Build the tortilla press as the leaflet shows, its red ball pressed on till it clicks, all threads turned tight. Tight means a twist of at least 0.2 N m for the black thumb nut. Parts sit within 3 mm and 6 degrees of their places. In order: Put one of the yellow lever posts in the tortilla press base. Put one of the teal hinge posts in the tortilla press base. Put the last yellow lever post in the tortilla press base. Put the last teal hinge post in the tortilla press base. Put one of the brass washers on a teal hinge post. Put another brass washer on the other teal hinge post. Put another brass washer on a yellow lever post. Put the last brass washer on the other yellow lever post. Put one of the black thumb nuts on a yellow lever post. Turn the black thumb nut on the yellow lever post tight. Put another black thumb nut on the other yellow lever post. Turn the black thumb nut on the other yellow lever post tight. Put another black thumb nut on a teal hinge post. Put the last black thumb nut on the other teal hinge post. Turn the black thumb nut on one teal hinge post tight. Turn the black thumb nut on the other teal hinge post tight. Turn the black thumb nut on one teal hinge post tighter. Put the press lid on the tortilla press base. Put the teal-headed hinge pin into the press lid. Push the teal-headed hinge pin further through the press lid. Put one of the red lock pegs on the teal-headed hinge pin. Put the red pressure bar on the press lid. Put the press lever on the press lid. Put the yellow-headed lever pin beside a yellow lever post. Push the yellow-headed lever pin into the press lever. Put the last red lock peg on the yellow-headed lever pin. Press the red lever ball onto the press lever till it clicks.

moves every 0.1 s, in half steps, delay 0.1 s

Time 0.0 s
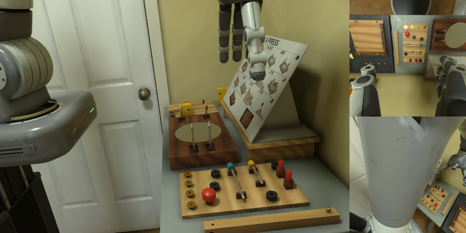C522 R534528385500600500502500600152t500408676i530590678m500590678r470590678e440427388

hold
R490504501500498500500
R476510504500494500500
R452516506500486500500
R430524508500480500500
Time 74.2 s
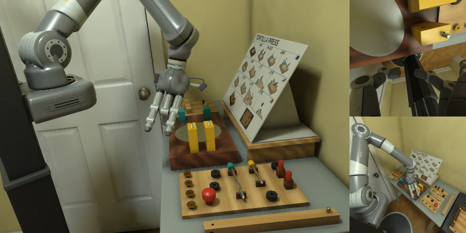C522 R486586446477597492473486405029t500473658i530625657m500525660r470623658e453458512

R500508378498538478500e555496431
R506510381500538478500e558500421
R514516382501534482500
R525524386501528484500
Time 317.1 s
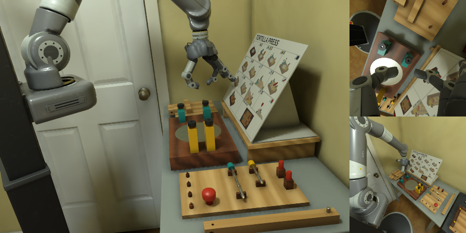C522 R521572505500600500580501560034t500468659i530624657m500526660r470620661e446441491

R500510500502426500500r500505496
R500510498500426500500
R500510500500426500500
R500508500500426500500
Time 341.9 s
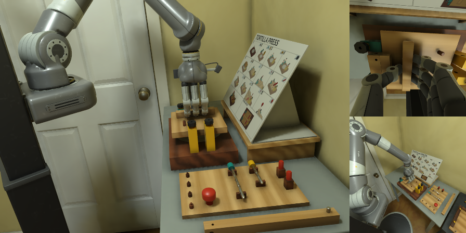C522 R510586477499600496502496400017t500477675i530518678m500518678r470518678e444454515

hold
hold
hold
R500492500
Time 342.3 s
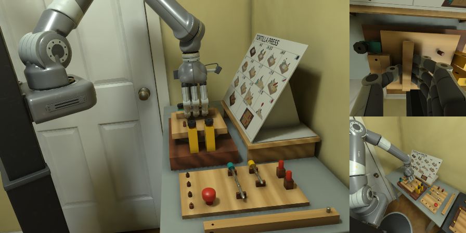C522 R510587477499600496502496400017t500477675i530518678m500518678r470518678e444454515

R500490500
R500490500
R502494500
hold
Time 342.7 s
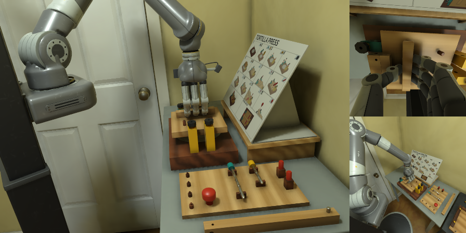C522 R510585477499600496502496400017t500477675i530518678m500518678r470518678e444453515

R502498500
R500498500
R500500500
R500502500
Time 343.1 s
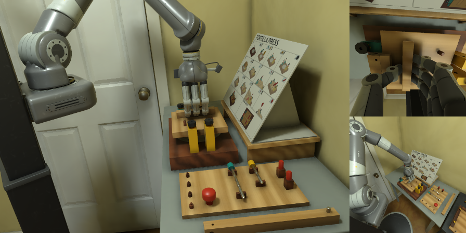C522 R510586477499600496502496400017t500477675i530518678m500518678r470518678e444453515

hold
R498500500
hold
hold
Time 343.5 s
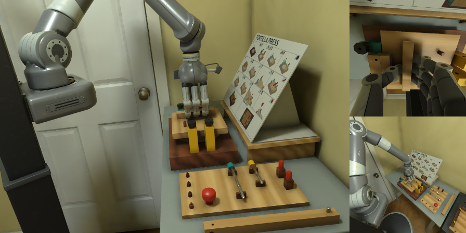C522 R510587477499600496502497400017t500477675i530518678m500518678r470518678e444454515

R500496498
R500498498
R500506500
R498518502
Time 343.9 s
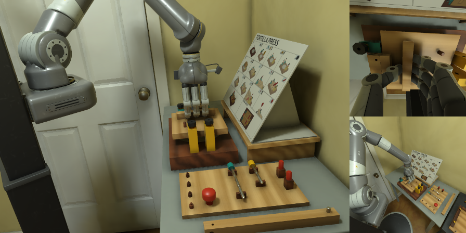C522 R510588477499600496502497400017t500477675i530518678m500518678r470518678e445454515

R498522500
R500518500
R500512500
R500508500
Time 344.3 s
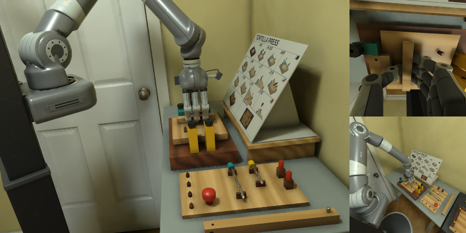C522 R510593478498600496502496400017t500477675i530518678m500518678r470518678e447457516

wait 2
R498502500t500523490i500487495m500487495r500487495
R498500500t500508498i500496499m500496499r500495499
Rt500499500i500501500m500501500r500501500
R500496500t500498500i500502500m500502500r500502500
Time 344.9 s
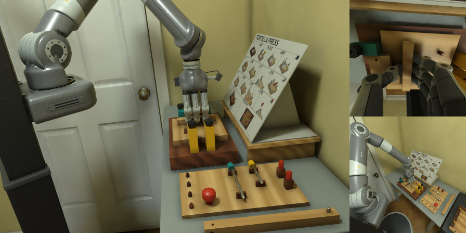C522 R510593478499600497502497400019t500476675i530519678m500519678r470519678e448457516

R500488500t500497500i500503500m500503500r500503500
R500474500t500496500i500504500m500504500r500504500
R500460500t500491500i500509500m500510500r500510500
R500454500t500494500m500508500r500508500
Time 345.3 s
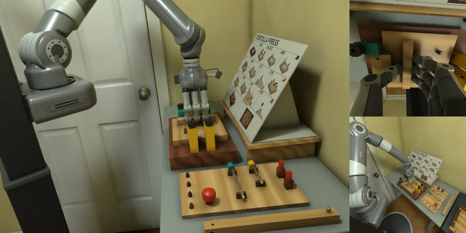C522 R510589478499600496502496400026t500473676i530522678m500522678r470522679e445454515

R500458500t500497500
R500470500
R500486500
R500496500
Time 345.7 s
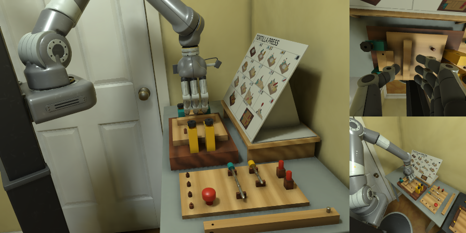C522 R510581478499600496502496400038t500468676i530529678m500529679r470529679e441451514

hold
hold
Rt500497501i500505501m500503500r500505501
Rt500483506i500520504m500518504r500529504
Rt500461506i500558500m500539505r500554501
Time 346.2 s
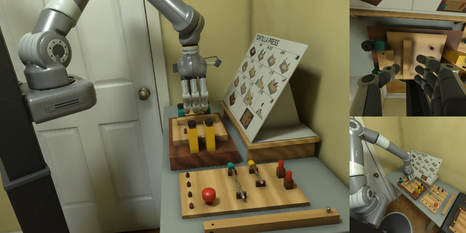C522 R510581478499600496502496400046t500464677i530535680m500534680r470537681e441451514

Rt500447500i500575489m500551500r500578484
Rt500457496i500567480m500544495r500561481
Ri500542478
Rt500484495i500521485r500516489
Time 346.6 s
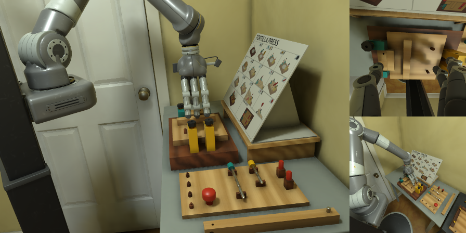C522 R510581478499600496502496400147t500416679i530613666m500586679r470613666e441451514

Ri500511491m500504499r500512490
Rt500495498
R500490498t500507499m500491500r500506495
R502472496500498500500t500512500m500488500
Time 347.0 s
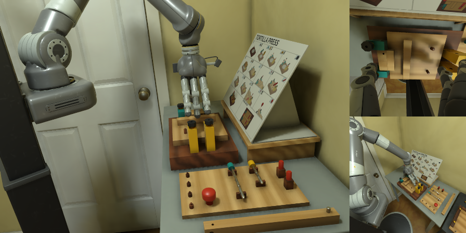C522 R510581478499600496502496400152t500408676i530624658m500590678r470623658e441451514

R506460477500484500500t500511500m500489500
R515460443502464502500t500510499m500490499
R527466411502448502500t500508500m500489500
R533474391502436502500t500507500m500489500
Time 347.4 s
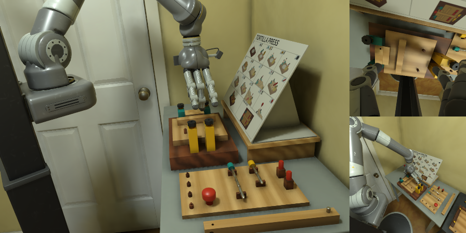C522 R513572466499600497527497404126t500423676i530624657m500573678r470625657e442444503

R533482385502430502500t500506500m500488500
R531488385502428502500t500506500m500488500
R531496387502430502500t500507500m500489500
R533502387502430500500t500508500m500488500
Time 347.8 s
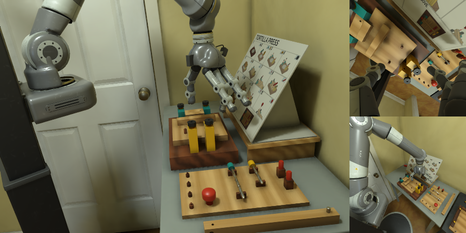C522 R519569444499600498568499427108t500429676i530624657m500560678r470625657e450442488

R533510387500430500500t500509500m500488500
R531518389500432500500t500509500m500488500e548526428
R529530395502436500500t500509500m500488500e548532428
R525546412502446498500t500509500m500488500
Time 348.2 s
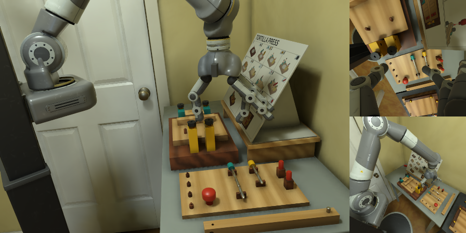C522 R527573417499600499597501478082t500439676i530624657m500545678r470625657e463448466

R518558432500458498500t500509500m500488500
R510566455500472498500t500509500m500488500
R506566475500484498500t500510500m500488500
R503564488498492498500t500511500m500488500
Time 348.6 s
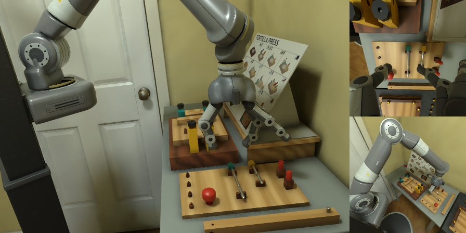C522 R530587405499600500600501501058t500449676i530624657m500531678r470625657e472456455

R502558496t500512500m500494500
R500550500500500498500t500512500m500495500
R500536500t500513500
R500516500t500513499
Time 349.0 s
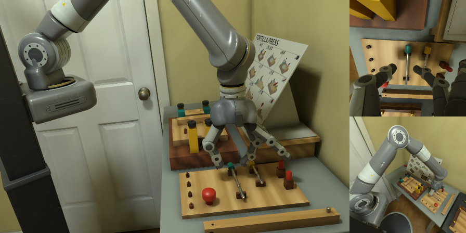C522 R530598404499600500600501503040t500460677i530624657m500524678r470625657e476461453

Rt500513499
Rt500507498i500499501m500490497r500498502
Rt500502500i500501499m500500499r500500501
Rt500504499i500499500m500495498
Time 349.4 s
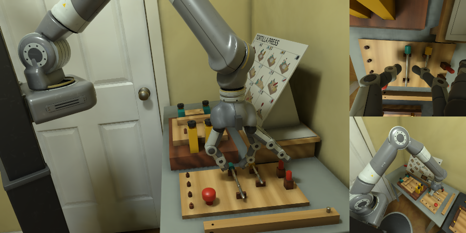C522 R530599405500600500600500503022t500473675i530624658m500518677r470624657e477462453

Rt500513496i500496504m500485494r500496503
Rt500501500i500501499m500502501r500500499
Rt500500501m500507502r500503497
Rm500512504r500505496
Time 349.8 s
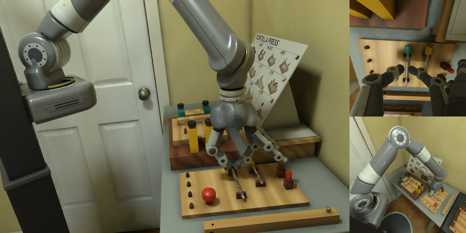C522 R530599405500600500600500502016t500477675i530624658m500516676r470619662e477462453

Ri500501499
R500506500t500504501m500497501r500504497
R498520500
R498534500t500505500m500495500
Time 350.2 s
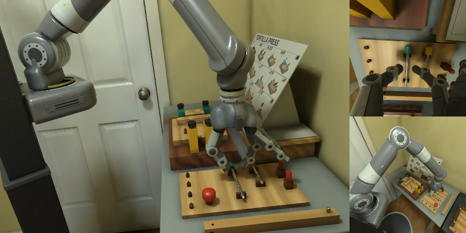C522 R530600405500600500600500502020t500477676i530625657m500520678r470624657e477462453

R500538500t500506500m500494500
R500530500t500506500m500495500
R500514500t500505500m500495500
R498504500t500505500m500494500
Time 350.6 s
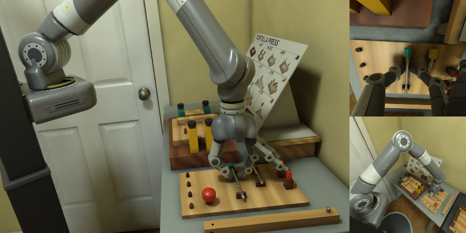C522 R530607405500600500600500502007t500483676i530625657m500513678r470624658e480466451

Rt500500499m500494500
Rt500502499m500498499
Rt500506497i500497503m500491495r500499500
Rt500511496i500493506m500486493r500495504
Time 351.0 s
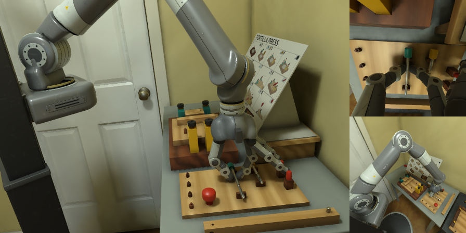C522 R530607405500600499600500503004t500484676i530624657m500511678r470623659e480466451

R500500500t500513495i500493506m500483492r500492507
Ri500492506r500493506
Ri500492506r500494504
Ri500492506m500483492r500495504
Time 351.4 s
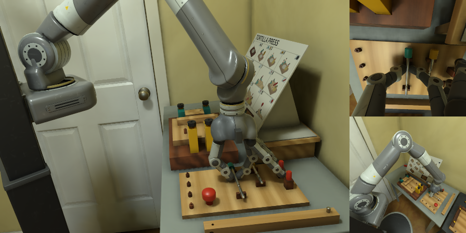C522 R530607405500600500600500502002t500486676i530616664m500511678r470614666e480466451

Ri500492505r500497502
Ri500492505
R500492500i500492505
R500474500i500492505r500498501
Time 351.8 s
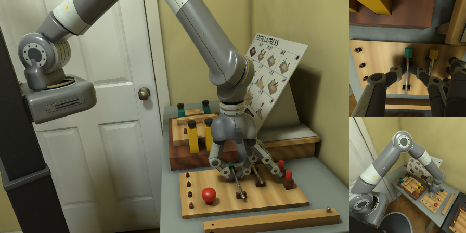C522 R530606405500600500600500502002t500486675i530606671m500511678r470609670e479466451

R498450502t500511496i500492504
R495424506500496500500i500495502r500497502
R483408515500492502500i500497501r500496502e456444528
R468404529500488502500i500496502e445434533
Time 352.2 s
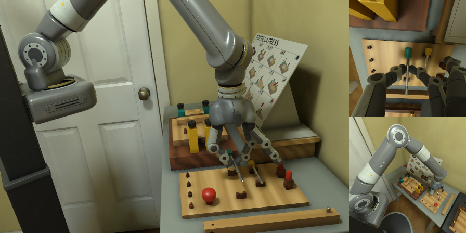C522 R528591406500600499600500505002t500486676i530598675m500511678r470605672e472456455

R455408544500480502500e430428532
R441418559500472504500i500497501r500497501
R428432572500466504500r500496502
R423450583498460504500
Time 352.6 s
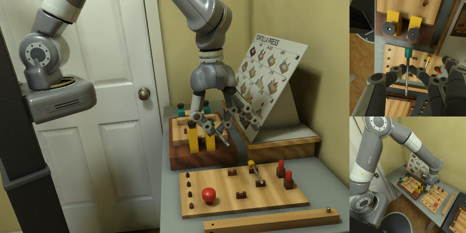C522 R518575416500600499598501522002t500486676i530594676m500511678r470601674e460444460

R421468593499452506500r500496502
R424488601499444508500
R428504604497438506500
R430516606497436506500
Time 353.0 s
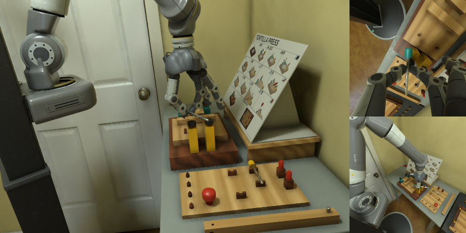C522 R499570440497600496579504562002t500486676i530594676m500511678r470597676e436430466

R432524606497436506500r500498501
R434528606496438504500
R436530606498440504500
R438532605498446504500
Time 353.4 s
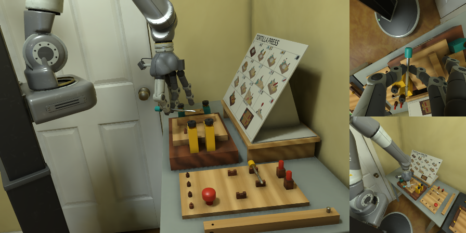C522 R485576463497600491541509591002t500486676i530594676m500511678r470596676e428428470

R442540605498452502500
R446548603498458500500
R450550600498464500500
R454550594500470502500
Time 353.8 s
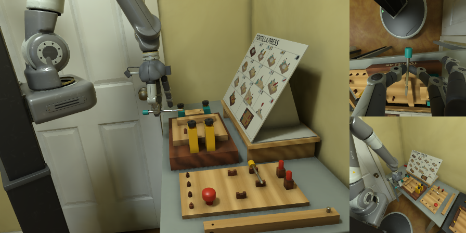C522 R474584483500599488512512599002t500486676i530594676m500511678r470596676e428429477

R464548575500478502500
R482544544500488500500
R493534517502496500500
R498516502
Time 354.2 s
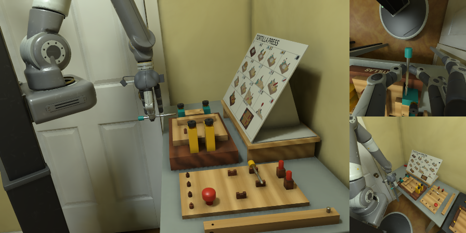C522 R468595497501599487497513599002t500486676i530594676m500511678r470596676e434435492

hold
hold
hold
hold
R500500500
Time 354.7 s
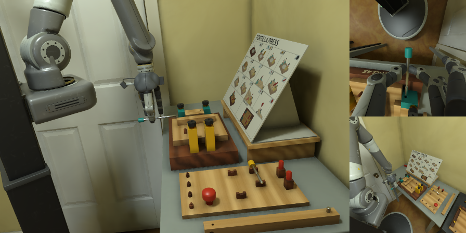C522 R468596497501599488497512599002t500486676i530594676m500511678r470595676e434435491

hold
hold
R508500499500500502500
R514500499500500504500e512504501
R516500499500500504500
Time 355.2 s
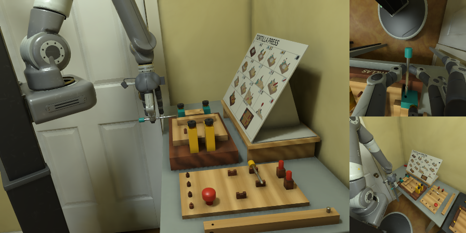C522 R469596497500599488497512599002t500486676i530594676m500511678r470595676e435435491

R512500499
hold
R502498500
hold
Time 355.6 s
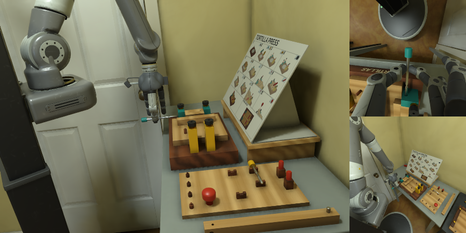C522 R471596497498599488497512599002t500486676i530594676m500511678r470595676e437436491

hold
hold
R512500501
R524500500
R526500500
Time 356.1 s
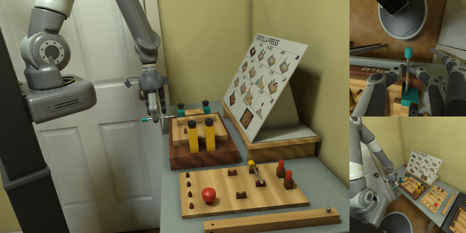C522 R473596497499599488497512599002t500486676i530594676m500511678r470595676e438436491

R522500502
R520500500
R520500500
R520500500
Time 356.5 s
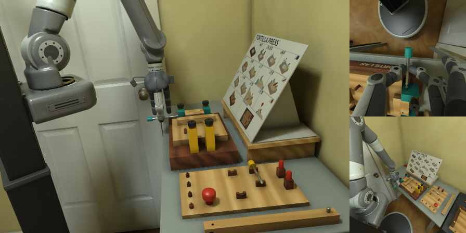C522 R477596497498599488497512599002t500486676i530594676m500511678r470595676e440437491

R518498501
R516498501
R514500501
hold
